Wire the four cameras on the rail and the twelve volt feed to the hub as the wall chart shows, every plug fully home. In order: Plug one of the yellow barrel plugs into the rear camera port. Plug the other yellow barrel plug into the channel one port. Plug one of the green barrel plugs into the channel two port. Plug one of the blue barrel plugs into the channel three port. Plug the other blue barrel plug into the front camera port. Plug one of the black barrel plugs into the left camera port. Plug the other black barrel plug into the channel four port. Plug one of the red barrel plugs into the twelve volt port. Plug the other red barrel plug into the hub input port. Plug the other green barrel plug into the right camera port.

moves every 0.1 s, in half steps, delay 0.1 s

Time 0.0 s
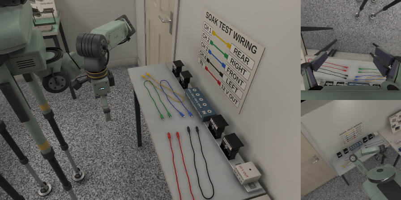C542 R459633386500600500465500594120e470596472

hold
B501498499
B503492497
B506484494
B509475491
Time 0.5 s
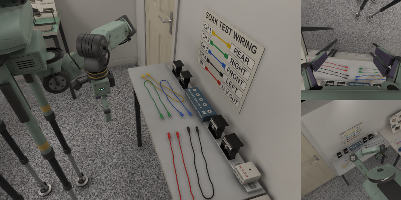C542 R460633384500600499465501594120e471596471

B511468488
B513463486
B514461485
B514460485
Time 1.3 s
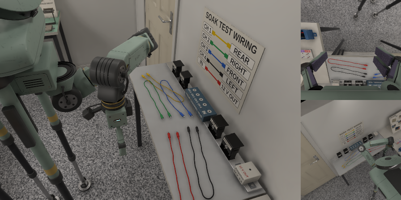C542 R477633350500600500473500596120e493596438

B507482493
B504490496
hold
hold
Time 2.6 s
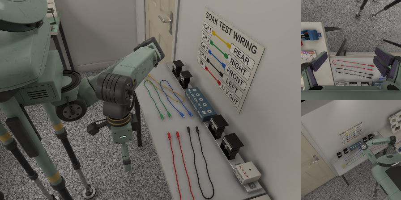C542 R480639343500600500474500597120e500600428

R500526500e500528500
hold
hold
hold
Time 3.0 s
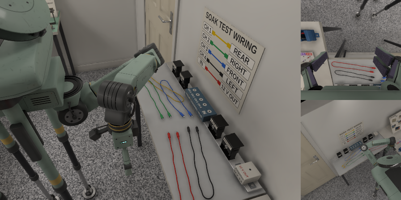C542 R480644343500600500474500597120e500607428

hold
E501500
E516494
E543485
E571475
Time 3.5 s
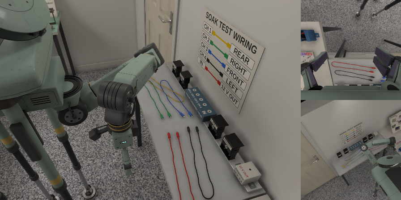C542 R480644343500600500474500597120e500606428

E585470
E577473
hold
hold
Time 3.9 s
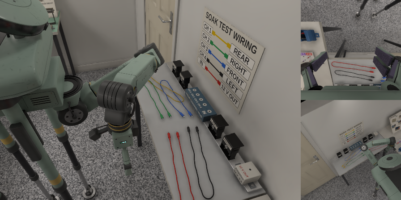C542 R480644343500600500474500597120e500606428

hold
hold
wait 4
R498500500500500502500
R494502500499498504500
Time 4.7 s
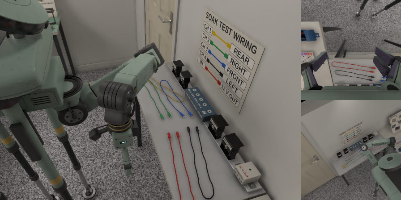C542 R480644343500600500474500597120e500606428

R485504500498498508500e496498507
R478504499499496514500e493494511
R471504499498494518500e493496513
R468504498496494524500e494500515
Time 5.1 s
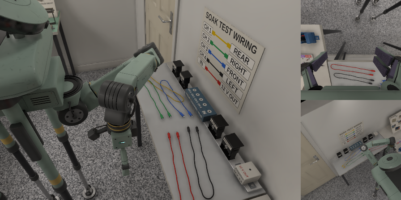C542 R477644342494600499473500596120e499606429

R459502498495492528500e493500519
R454500495494488532500e490500522
R448496493493484535500e487500526
R447488489492482539500e487500528
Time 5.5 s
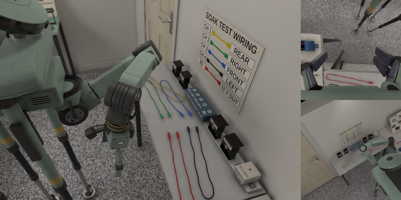C542 R469645342476597494467497594120e497605432

R444480486491478545500e484500531
R443472480490474549500e483500533
R447462474489468553500e481502536
R456452468490464555500e479500536
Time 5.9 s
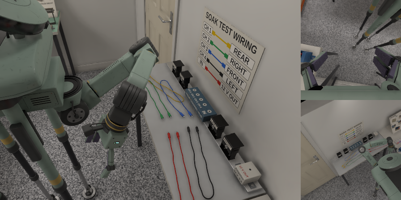C542 R458641339450585483454491588120e494605438

R467440461489458559500e474500539
R483430454489454561500e473500541
R500422451490448565500e471502542
R524418446491442568500e469502542
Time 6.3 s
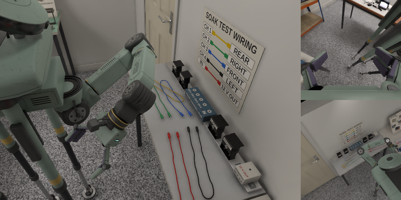C542 R451630331430559460438476574120e489604445

R551418445493436570500e465502543
R581424450495434571500e463500542
R610432457497428576500e458500545
R633446470499426576500e459502541
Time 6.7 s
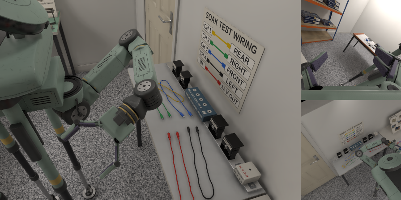C542 R460613320435522427430445546120e482603453

R658466486501424577500e457502541
R676490505505422578500e455500540
R686516530506420582500e451500539
R686544555508418584500e447502538
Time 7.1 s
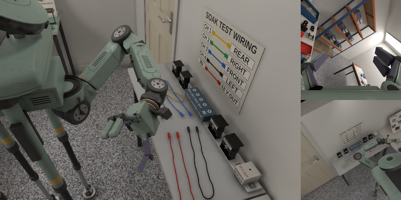C542 R491606317476498403454412513120e473602461

R679576582511418587500e446502536
R657600604513424588500e447502532
R628616613512428592500e454502528
R589618590507434603500e477508517
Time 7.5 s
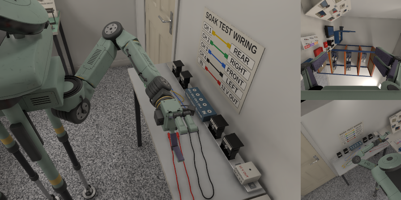C542 R527619333531507405513401497120e462601467

R539604534499446617500e519512499
R491580479492456622500e552516480
R460562455493462618500e564508467
R454556470499458609500e556504465
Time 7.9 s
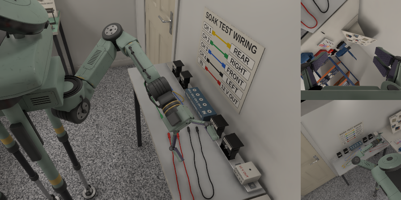C542 R537640342546541421579440515120e464604468

R484544521509452589500e532504481
R528530585516444566500e501508502
R557514634523440549500e481508518
R559506657523436541500e471508524
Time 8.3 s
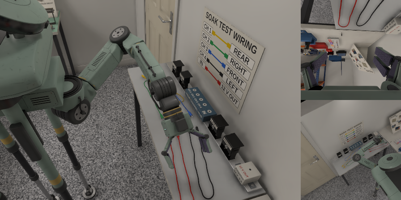C542 R534650345535569436589497545120e471605464

R546502660522438536500e469506523
R532498659520440536500e470504521
R516494650518442533500e471502517
R503490645516442533500e471502515
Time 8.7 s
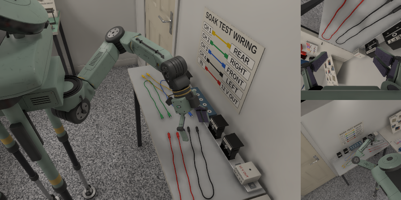C542 R542650377534586463561510579120e464607469

R491490636515446531500e474502514
R483488626514450528500e476502515
R477486616512454526500e476502513
R474484605513458524500e479502511
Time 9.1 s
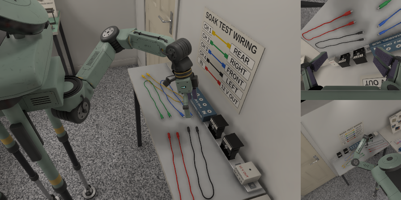C542 R540648405524595483523512597120e458608473

R470484594511462521500e482502508
R469484581510466519500e483502508
R469486573508470518500e486502507
R472488561506474516500e488500505
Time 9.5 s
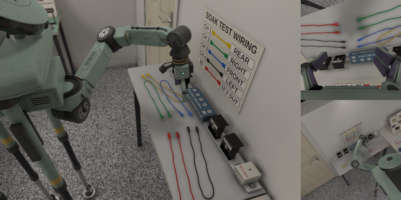C542 R534645424512599494494507600120e454609475

R475490549507480514500e489500503
R480490540506484510500e493500502
R484492529504488507500e493500502
R489494520503490505500e495500503
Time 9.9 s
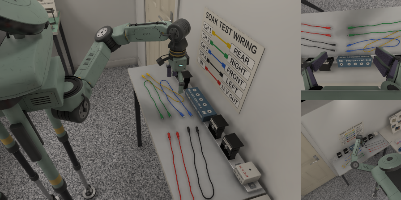C542 R528642434503600499478502598120e451610476

R495498511
R499500504
hold
hold
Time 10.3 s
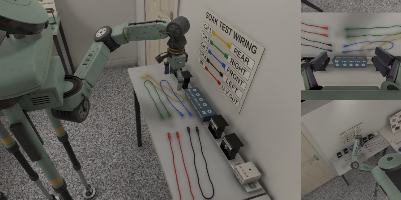C542 R527642437500600500474500597120e451610477

R500500500500500502460
R500500500500500502460
R500500500500500500460
R500500500500500500460
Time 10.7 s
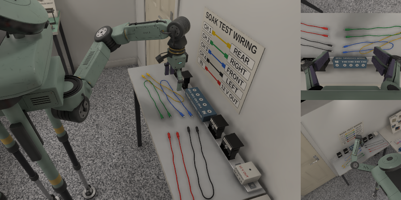C542 R527642437500600500474500597111e451610476

R500500500500500500460
R500500500500500500460
R500500500500500500460
R500500500500500500460
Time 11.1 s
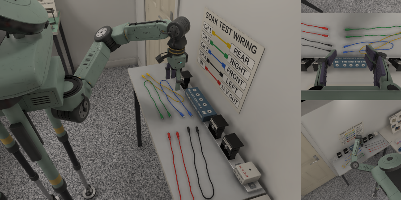C542 R527642437500600500474500597075e451610476

R500500500500500500460
R500500500500500500465
hold
hold
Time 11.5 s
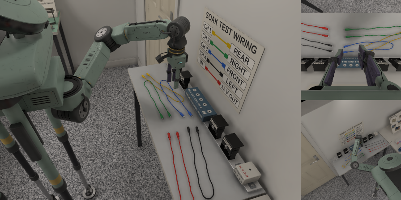C542 R527642437500600500474500597039e451610476

hold
hold
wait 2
R495502513500492498495
R489504528500482498500
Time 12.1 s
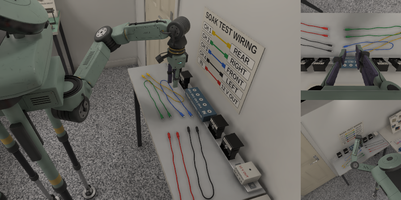C542 R527642437500600500474500596026e451610476

R476508554500466500500
R468510577500452500500e438498515
R460512593500440500500e426498516
R459512599500436500500e424500514
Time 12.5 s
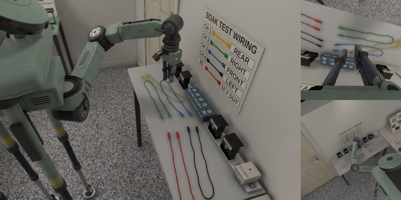C542 R521643450500600500449500586021e443610479

R458514601500436500500e431502512
R458514601500436500500e434502508
R457514598500438500500e439502505
R456514600502436500500e444500502
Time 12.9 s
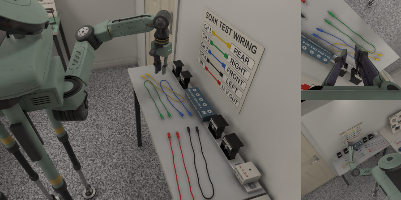C542 R512646470501600500416501554021e428611481

R456514600502436500500e451500500
R459512599502436500500e459500498
R458514603500434500500e464500497
R459512599500438500500e469500499
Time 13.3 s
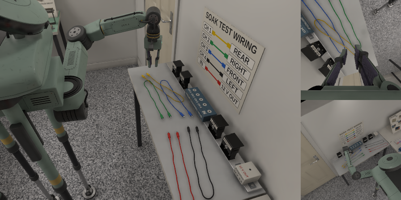C542 R503649491500600500401500511021e417611481

R456514600500436500500e475504500
R456514600502436500500e482502499
R459514597502438500500e488502499
R464510586502446500500e496498499
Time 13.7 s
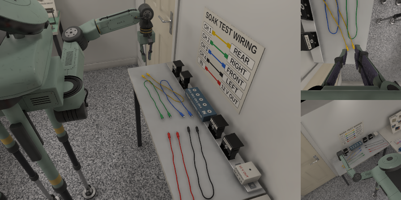C542 R494652511500600500406500466021e412612481

R473508565502460500500
R483506543502472500500
R493504519
R499500506
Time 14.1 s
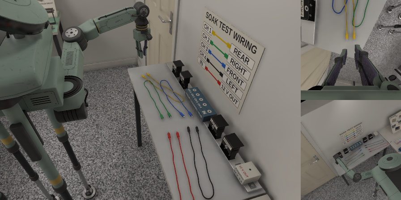C542 R489654524500600500419500442021e412612481

hold
hold
R508510494
R515524489
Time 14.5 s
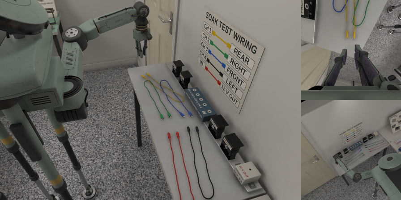C542 R489654524500600500419500442021e412612481

R529546483
R538564479500502498500
R539580477500504500500e514534512
R532586479500504500500e510534511
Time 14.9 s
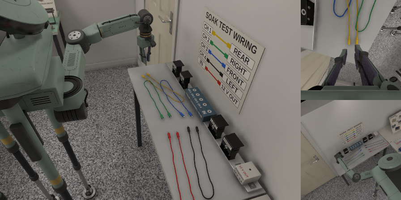C542 R495664520500600500418500443021e413616483

R520584486e504536509
R510580494e498536508
R502566499
R500550498
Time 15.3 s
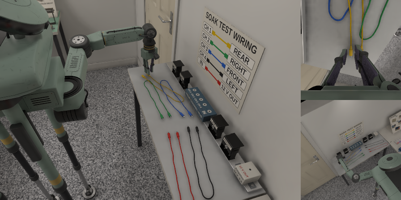C542 R499681518500600500417500444021e415624485

R500528500
R500514502
hold
R500502500
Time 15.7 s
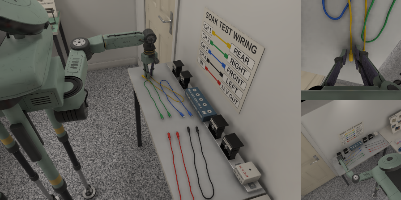C542 R499687518500600500417500444021e415627486

R500500500500500500478
hold
hold
hold
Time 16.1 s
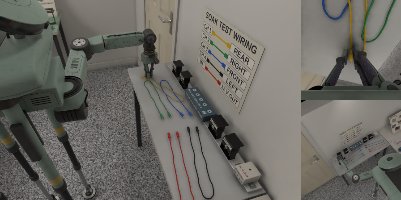C542 R499687518500600500417500444012e414628486

hold
hold
hold
hold
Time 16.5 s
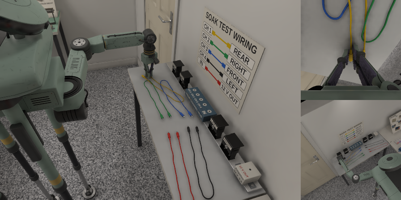C542 R499687518500600500417500444010e414628486

hold
hold
R500484500
R500466500
R500436498500502500500
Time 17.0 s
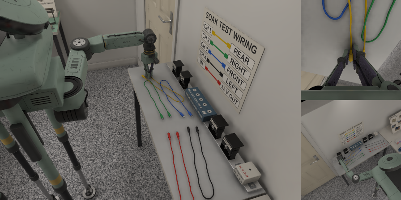C542 R499686518500600500417500444010e414627486

R503416497500506500500e508458492
R511412488500520500500e515456491
R520424476500538500500e520464493
R532444463500560500500e528480497
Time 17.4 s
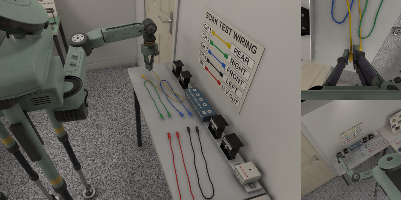C542 R500670517500600501414501449010e416620484

R540460456500574502500e534486496
R546466450500584502500
R546472448500586500500
R548480448498586500500e537502499
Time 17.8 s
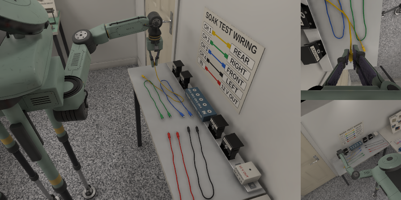C542 R507661509500600500400500495010e422617483

R545494452500584500500e537504499
R546506450500584500500e535512501
R546518448500586500500e539518502
R546524450500584500500e539520502
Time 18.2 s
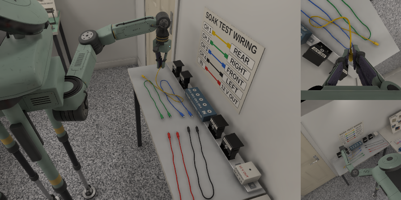C542 R517659498500600500416500554010e430618484

R546528450500582500500e539522500
R544532457500572500500e537524499
R541536469500556500500e535524499
R536542486499532498500e531522500
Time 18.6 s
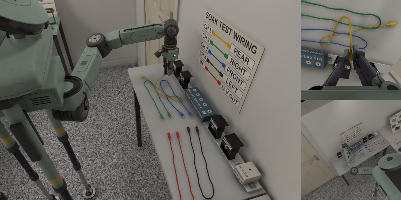C542 R527664488500600500459500591010e438622484

R531546500500514498500
R522538503500504500500
R514526503
R506510501
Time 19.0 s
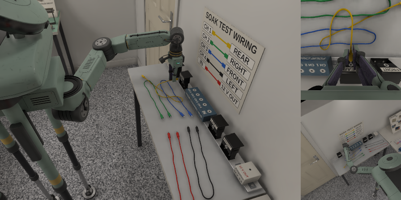C542 R533673487500600500473500596010e444627483

hold
R500500500
hold
hold
hold
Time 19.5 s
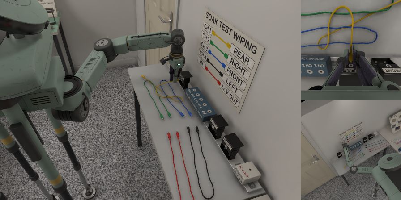C542 R534674487500600500473500596010e445628483

R502498500
R506498501500502500500
R512498503
R514500503
R516500504500500498500
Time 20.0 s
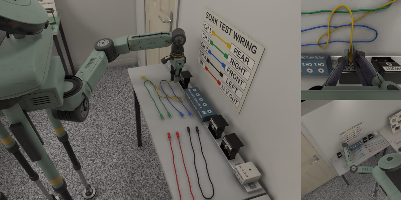C542 R535674487500600500474500597010e446628483

R517500504
R519498505501500496500
R519498505
R521498505
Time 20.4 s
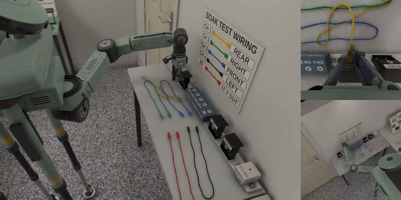C542 R537674488500600499474500597010e449628482

R519498505503500495500
hold
hold
R508498502501500496500
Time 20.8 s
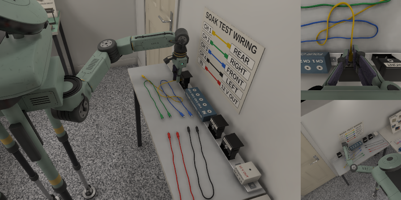C542 R538674488500600500474500596010e450628482

R502498500500500498512
R500498500
hold
R500500500
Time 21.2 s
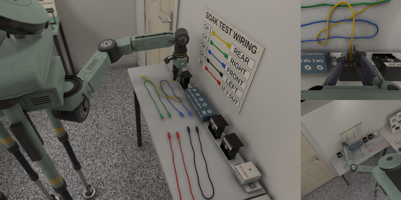C542 R539674488500600500474500597017e450628482

R500500500
R500492500
R500478500
R496456499500498500500e501470494
